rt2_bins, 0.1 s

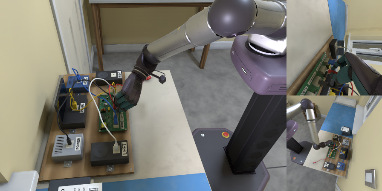R 601 126 77, 72 6 -69, -8 100 1, 1, tips 14 35 124, 17 57 126, 6 45 62, -10 43 56, -22 42 51. Base. Camera 545 690 656, -5 -74 -68, -100 4 3

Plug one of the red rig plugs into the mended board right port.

0 128 128 127 128 128 128 254 128 130 127 128 126 127 128 128 129 128 128 128 128 128 128 128 128 128
